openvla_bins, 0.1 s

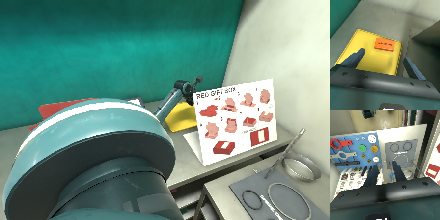R 346 188 190, 8 79 61, -46 -51 73, 40. L 208 -36 764, 63 31 71, 47 58 -67, 108. Base. Head 63 35. Camera 518, 0 -81 -58

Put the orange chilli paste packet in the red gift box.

128 128 128 128 128 128 93 143 127 139 122 126 129 251 128 128 128 128 128
